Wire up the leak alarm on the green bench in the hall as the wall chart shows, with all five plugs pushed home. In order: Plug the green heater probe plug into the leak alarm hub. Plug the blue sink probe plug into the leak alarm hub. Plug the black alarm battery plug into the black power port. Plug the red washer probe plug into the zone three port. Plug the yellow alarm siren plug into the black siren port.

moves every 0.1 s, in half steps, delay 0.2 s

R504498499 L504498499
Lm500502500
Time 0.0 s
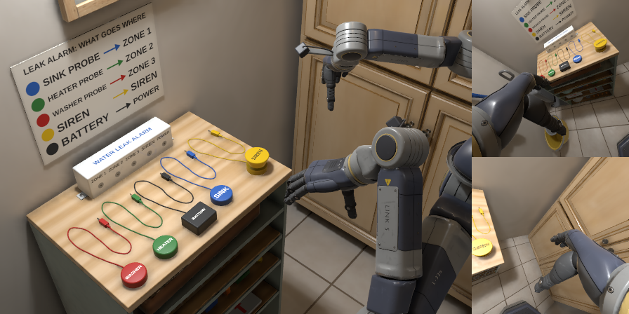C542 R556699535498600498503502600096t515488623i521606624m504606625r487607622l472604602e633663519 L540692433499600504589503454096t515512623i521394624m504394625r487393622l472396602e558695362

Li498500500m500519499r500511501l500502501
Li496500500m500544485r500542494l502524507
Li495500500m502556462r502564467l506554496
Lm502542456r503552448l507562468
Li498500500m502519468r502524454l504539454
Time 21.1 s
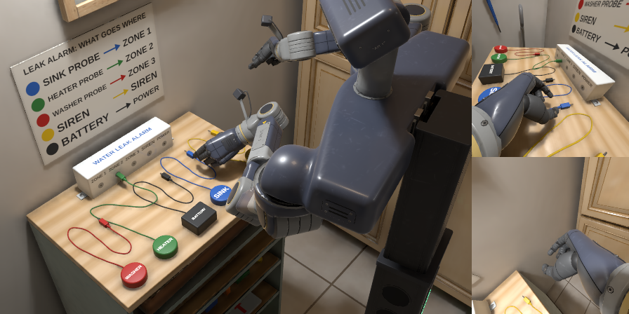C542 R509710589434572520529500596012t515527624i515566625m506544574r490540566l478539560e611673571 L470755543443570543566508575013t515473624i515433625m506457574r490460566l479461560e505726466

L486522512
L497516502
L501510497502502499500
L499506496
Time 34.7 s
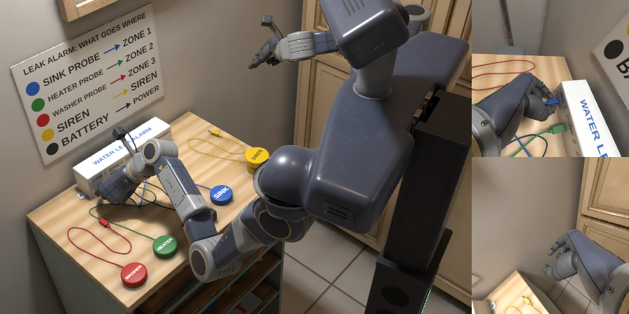C542 R509710589434572520529500596012t515527624i515566625m506544574r490540566l478539560e611673571 L408755510456566560562474574003t512463623i515435626m507455562r490457556l478458551e485737434

Lt502507502m500501508r500501504l501502506
Li500502500m500500504r500501503l500500504
Lr500500502l500500503
Lt501500500m500500502l500500502
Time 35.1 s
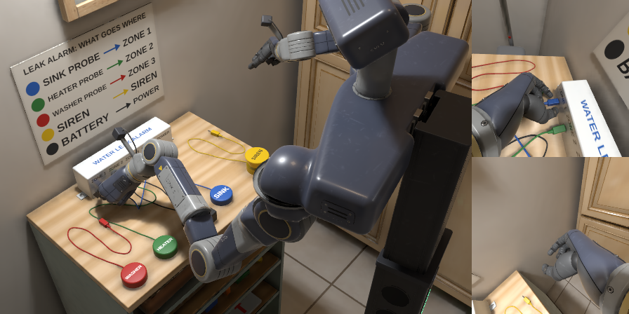C542 R509710589434572520529500596012t515527624i515566625m506544574r490540566l478539560e611673570 L408756509456566560562474574013t514473624i515432626m507456568r490459561l479461556e485737434

Lr500500502
L502496496m500500502r500500502l500500502
L510480493m500500502
L522460492m500500502r500500502
L547446497495500503500m499500502
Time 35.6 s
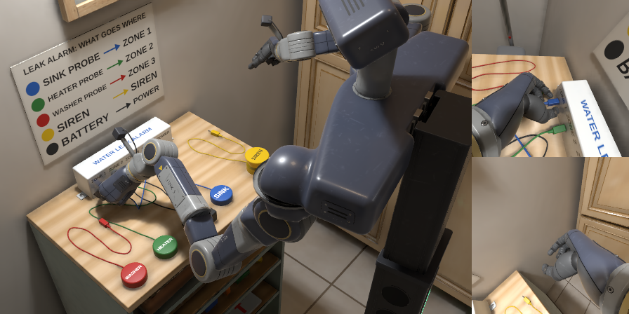C542 R509710589434572520529500596012t515527624i515566625m506544574r490540566l478539560e611673570 L408755509456566560562474574013t515473624i515433626m507456571r490459564l478461559e485737434

L572444502490498507500m499500502e504498509
L589454509487498509500r500501501
L598470515484498509500m500500501
L604488520482498510500
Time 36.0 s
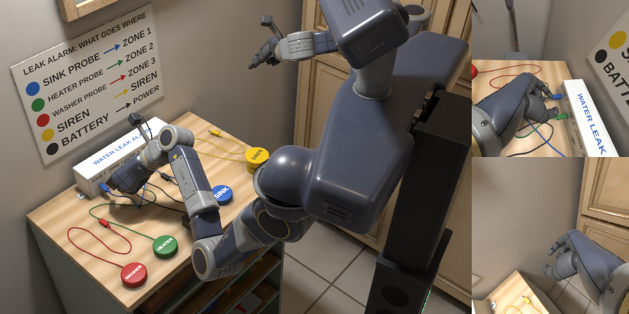C542 R509710589434572520529500596012t515527624i515566625m506544574r490540566l478539560e611673570 L420744509453568557562479576013t515473624i515433626m506457574r490459565l478461559e486738435

L602500522484498511500
L601514523484498511500
L596526523484498509500
L577534520486500507500
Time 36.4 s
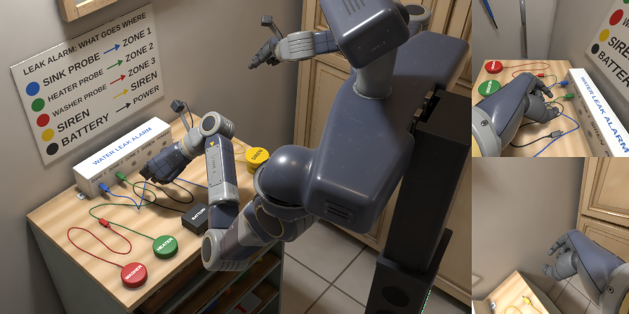C542 R509710589434572520529500596012t515527624i515566625m506544574r490540566l478539560e611673570 L441742513447570548562494578012t515473624i515433626m506457574r490460566l478461559e491738440

L556538515488500508500
L533536506492500506500e524504510
L516530501495500503500e519506504
L506516498
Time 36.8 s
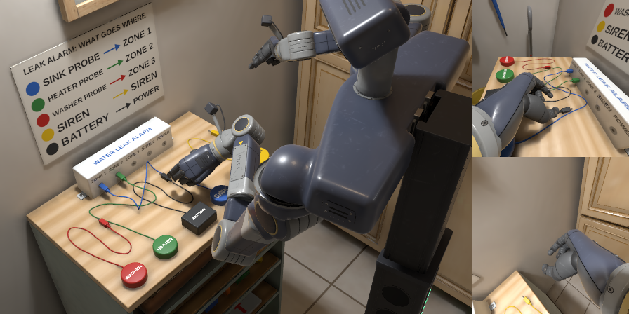C542 R509710589434572520529500596012t515527624i515566625m506544574r490540566l478539560e611673571 L456750518442571540561506579013t515473624i515433626m506457574r490460566l478461559e496738445

hold
hold
L490504507
L477510516499502498500
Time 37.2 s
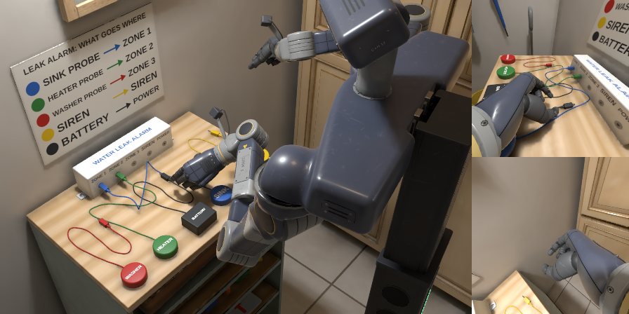C542 R509710589434572520529500596012t515527624i515566625m506544574r490540566l478539560e611673571 L457753518441571539561507579013t515473624i515433626m506457574r490460566l478461559e499739445

L464520525499504498500
L459528528500506500500
L469530519
L486526507
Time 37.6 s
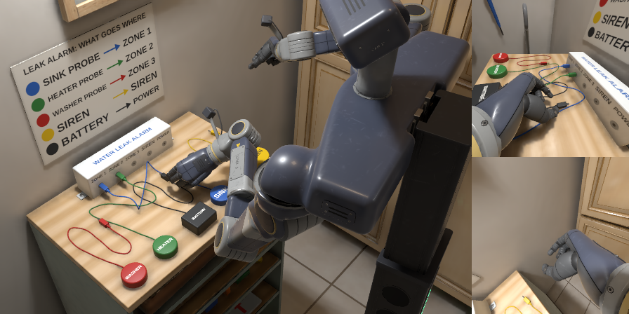C542 R509710589434572520529500596012t515527624i515566625m506544574r490540566l478539560e611673571 L452756522443572539563508577013t515473624i515433626m506457574r490460566l478461559e497738447

L497516502500500500500
L499510498
hold
hold
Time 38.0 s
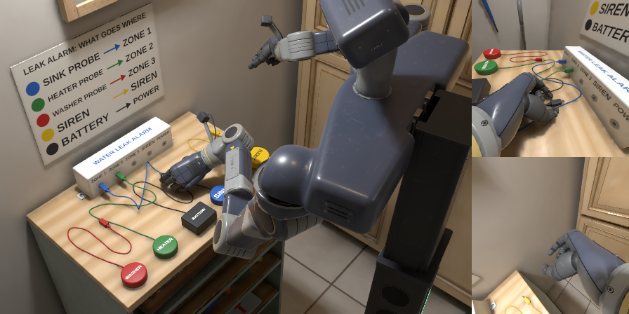C542 R509710589434572520529500596012t515527624i515566625m506544574r490540566l478539560e611673570 L448762525443572540563508577013t515473624i515433626m506457574r490460566l478461559e497737449

L501500497t500496500i501506500
Lt500495500i501507500
Li501507500
Lt499495500i500507500
Lt499496500i500507500
